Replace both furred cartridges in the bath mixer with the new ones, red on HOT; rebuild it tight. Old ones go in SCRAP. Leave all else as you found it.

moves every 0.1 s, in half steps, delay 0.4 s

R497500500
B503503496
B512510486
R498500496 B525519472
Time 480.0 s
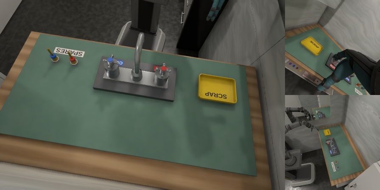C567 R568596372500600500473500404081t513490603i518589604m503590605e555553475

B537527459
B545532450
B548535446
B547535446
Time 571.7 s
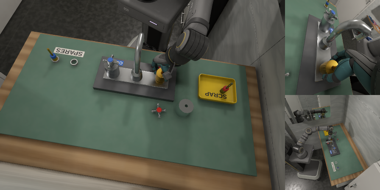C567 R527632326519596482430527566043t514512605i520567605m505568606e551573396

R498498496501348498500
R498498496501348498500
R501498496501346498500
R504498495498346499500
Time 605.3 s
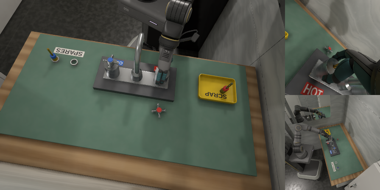C567 R527631326500600500467500405046t514510605i520569605m506569605e554551419

R497474500t500498500i500503500m500503500
R498450499t500493500i500507500m500507500
R498426499500502500500m500505500
R496420489500506500500
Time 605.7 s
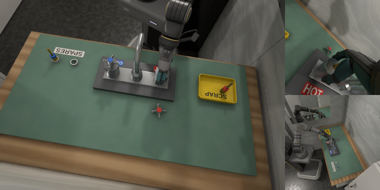C567 R527631326500600500468500405050t513508605i520570605m506571605e554551419

R494430472501512498500
R494462441500520500500
R492506408500530500500
R491550384500538500500
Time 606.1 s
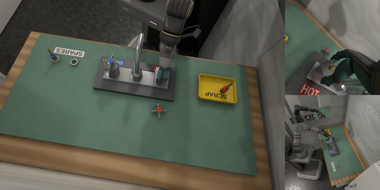C567 R527623325500600500468500405063t513502605i520577606m506577605e555550422

R488580372498542499500
R488588385498538499500
R490578407498530499500
R492554440498520499500
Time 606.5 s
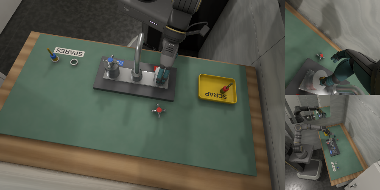C567 R526618315500600500457500410064t513501605i520577605m506577605e557560412

R495530468498512499500
hold
hold
hold
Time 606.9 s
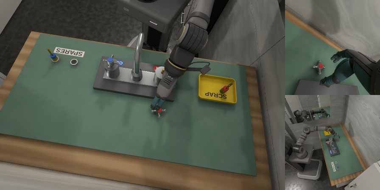C567 R525630297500600500439500421064t513501605i520578605m506577605e553578396

hold
Ri500501500
Rt500498500i498504500m499489497
Rt500493500i496508500m498470485
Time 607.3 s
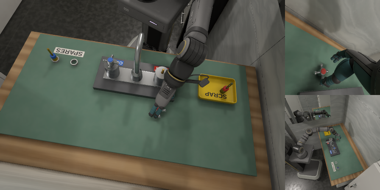C567 R525633295500600500436500423064t513501605i520578605m506577605e552580394

Rt500491499i494509499m499464469
Rt500492498i495507498m501473462
hold
hold
Rm500499496
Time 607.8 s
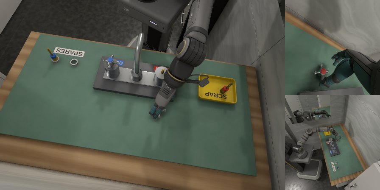C567 R525633295500600500436500423060t513494605i516586605m504549590e552580394

Rt500499500
hold
hold
hold
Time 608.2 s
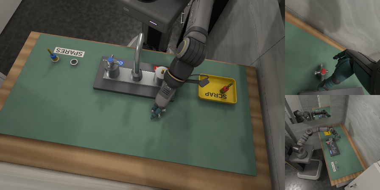C567 R525633295500600500436500423060t513489603i513588604m505537563e552580394

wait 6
Rt500507501i499497501
R499498502500498500500t500513501i499491501
Rt500516501i500488501
Rt500513500i500489500
R498500499t500513500i500490500
Rt500507500i500489500
Rt500505500i500496500
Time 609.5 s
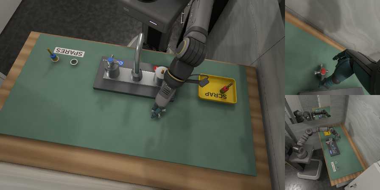C567 R525633295500600500437500423044t513501604i513579606m505536563e552580394

Ri500496500
Rt500502500i500497500
R499498502t500507499i500492499m500500498
Rt500501500i500498500m500500499
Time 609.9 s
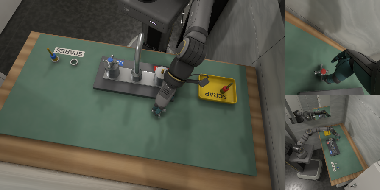C567 R525633294500600500437500422027t513512604i513567606m505536563e552580394

Ri500501500m500500501
Rm500500501
hold
Rt500499500
R497502500
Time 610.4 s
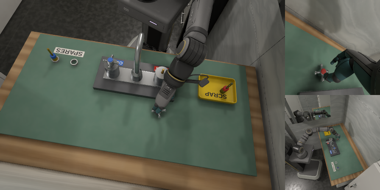C567 R525633295500600500437500422023t513515604i513564605m505536562e552580394

R497518500500502500500
R499536502e500508497
R499550502e499512494
R499554502500502500500e497510495
R499546502e497510495
R500534503e497504497
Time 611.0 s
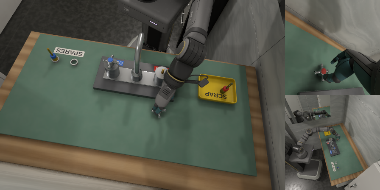C567 R525635295500600500436500423024t513514604i513565605m505536562e552581394

R499518502
R499508502
hold
hold
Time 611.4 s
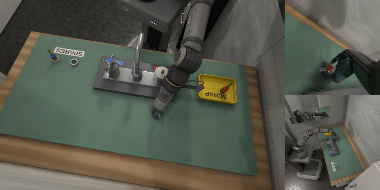C567 R525643295500600500436500423024t513514604i513565605m505536562e552582393

hold
Rt500505500i500495500
R500498500500498500500
Rt500505500i500495500
Rt500504500i500494500
Rt500504500i500495500
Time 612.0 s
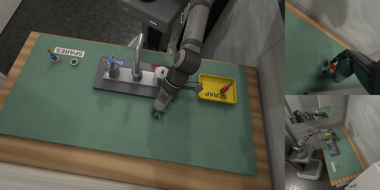C567 R525645295500600500436500423024t513514604i513564605m505536562e551582393

R497498500t500504500i500494500
Rt500504500i500494500
Rt500504500i500494500
Rt499500500i500498499
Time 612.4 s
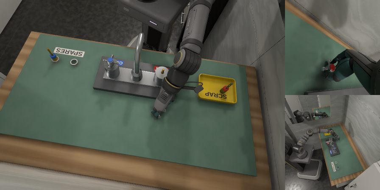C567 R525645295500600500436500423015t513520604i513558606m505536562e551582393

Rt500505499i501493498
Rt501511497i502489496m500500497
Rt501515495i502486495
R499492502
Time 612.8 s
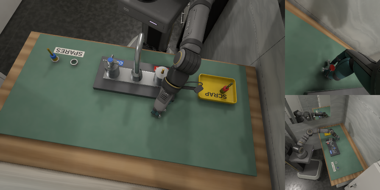C567 R525644295500600500436500423010t513523605i513554606m505536562e551582393

R499480504500502500500m500500497
R500456516500504500500
R500432531500508500500m500500497
R501402555500512500500
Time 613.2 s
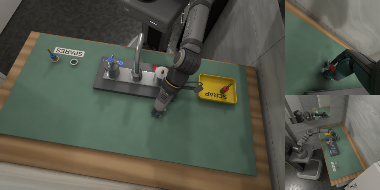C567 R525644295500600500436500423008t513523604i513552605m505537560e551582393

R502384574500516500500t502514497m500500497
R503380582501518498500
R503392585501518498500
R502422589501520498500m500501498
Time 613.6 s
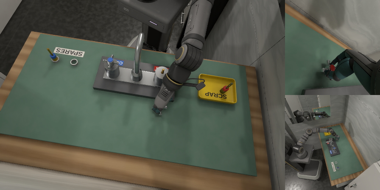C567 R525637298500600500434500425008t512523604i513552605m505537557e554576397

R503454595500520500500
R503482588502518501500
R503496572502516501500
R501502547
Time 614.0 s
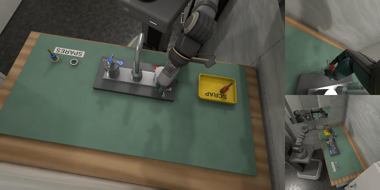C567 R526619310500600500428500431008t513523605i513552605m505537554e559565409

hold
hold
hold
hold
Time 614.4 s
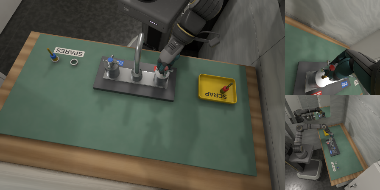C567 R527615324500600499421500438009t513523605i513552605m505538553e564563419

R497502497
R497506497
R497514497
R497520497
R498526499
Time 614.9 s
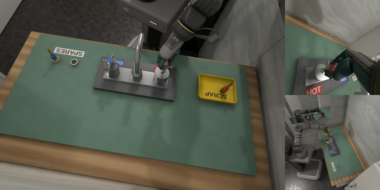C567 R527616326500600500420500440009t513523605i513552605m505538553e565563420

R497528500
R497526500
R497522500
R498516499
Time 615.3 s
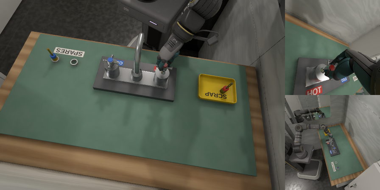C567 R527618325500600500420500440009t513523605i513552605m505538553e565564419

hold
hold
hold
Rt500507498i501493498
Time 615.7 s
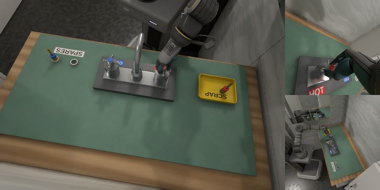C567 R527622325500600500420500440009t513523605i513552605m505538553e565565419

Rt500501500i500500501
Rt500499500i500501500
Rt500498500i500501500
Rt500498500i500502499
R497494500t500497500i500502500
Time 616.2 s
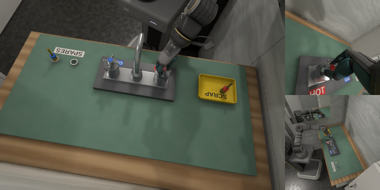C567 R527623325500600500420500440009t513523605i513552605m505538553e565565418

R497472500t500493500i500509500m500499503
R494448498500496500500t500488500i500514500m500498504
R480434484500482500500t500488500i500515500m500499506
R461438466500464500500m500500505
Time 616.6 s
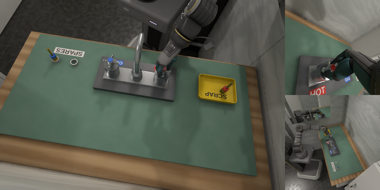C567 R527623325500600500420500440013t513520605i513555605m505538553e565565418

R427462438501434498500m500501505
R398486419501410498500
R371498424500394497500m500500502
R361498446497390497500e315432442
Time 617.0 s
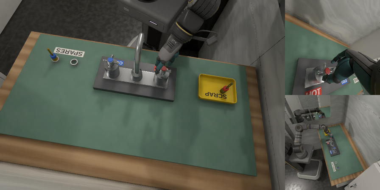C567 R524614323500600500425500433033t512508605i513570606m505536559e562561418

R360494494496390499500e335450469
R368494542493390499500e371468485
R384498586493388499500e407482494
R400500610494388498500e435498488
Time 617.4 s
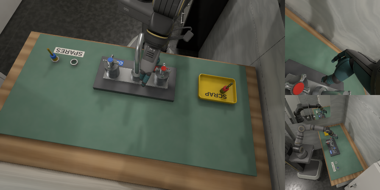C567 R506614312501600503470503405035t512506605i513572605m505537562e538548407

R424500606496402499500e457508483
R448502586497424497500e472514480
R470502556498454499500e485512483
hold
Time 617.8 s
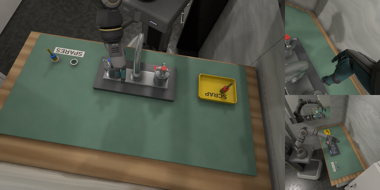C567 R487614322500600501531501405035t512506605i513572605m505536562e520544405

hold
hold
hold
hold
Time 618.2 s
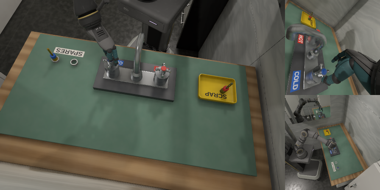C567 R480614333500600499560499420035t512506605i513572605m505536562e517545403

hold
R499514502t500504500i500496500
R499528502500502500500
R499538502t500504500i500496500
R497540500t500504500i500496500
R497534500500502500500
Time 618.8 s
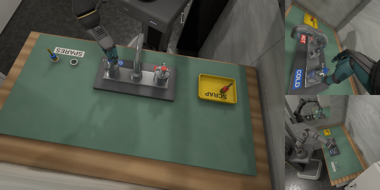C567 R480614333500600500561500421034t513507605i513571605m505536562e517546403

R499524502t500501500i500497500
R500514500t500506499i500493499m500500499
Rt500501500i500499500m500500501
Rt500501500i500502500m500500501
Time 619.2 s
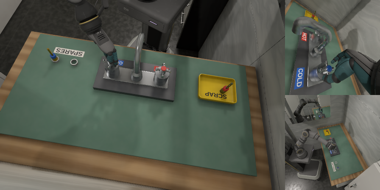C567 R480620333500600500560500420027t513512605i513566606m505536562e517547401

Rt500499500
hold
hold
Rt500505500i500495500
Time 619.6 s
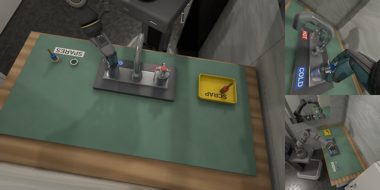C567 R480622333500600500560500420023t513514605i513563605m505536563e517548400

R499498502500498500500
Rt500505500i500495500
Rt500504500i500495500
Rt500504500i500495500
Rt500504500i500495500
Rt500504500i500495500
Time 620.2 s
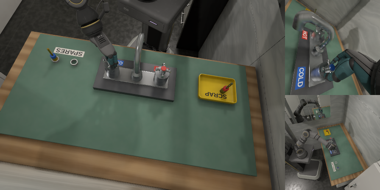C567 R480622333500600500560500420017t513518604i513561605m505536563e517548400

Rt500504500i500495500
Rt500504500i500499500
Rt500502499i500496499m500500499
Rt500507498i501491497m500500498
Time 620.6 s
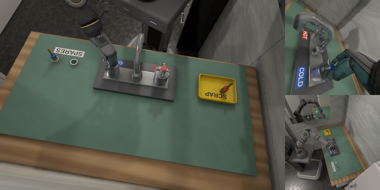C567 R480622333500600500560500420010t513523605i513555606m505536563e517548400

R499498502t501512496i502486495m500500497e507506495
R497486500t501513496i502486495m500500497e511504496
R497470500500502500500m500500497e512500502
R497456500i502486496m500500497
R497450497
R496452486500504500500m500500497
R491462470500506500500
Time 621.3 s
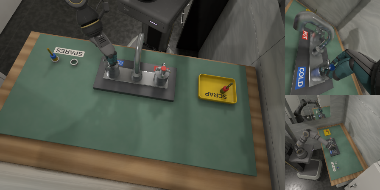C567 R480621333500600500560500420008t513525604i513553605m505537560e518548400

R486490445500512500500
R479522421500518500500t501513496m500500498
R476562409500522500500
R476590403500522500500e480590430
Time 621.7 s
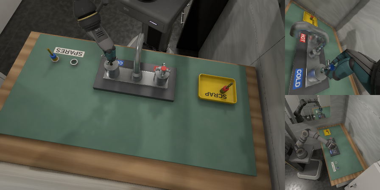C567 R480614332500600500559500419008t513524604i513553605m506537556e518547401

R476610406498522499500m500501498e477600433
R478618413498520499500
R482612431498516499500
R488596449497512500500
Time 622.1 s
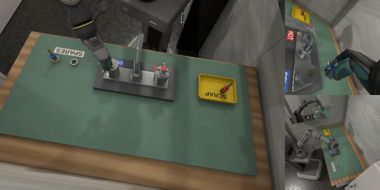C567 R477618320500600501551501414008t513524604i513553605m506537554e515557392

R491572470499508502500
R495552483
R497530495
hold
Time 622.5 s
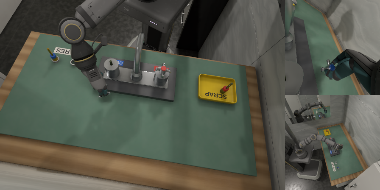C567 R473636306501600501542501409008t513524604i513553605m506538553e511573383

hold
hold
Rt501510498i502490497
Rt500503499i500497499
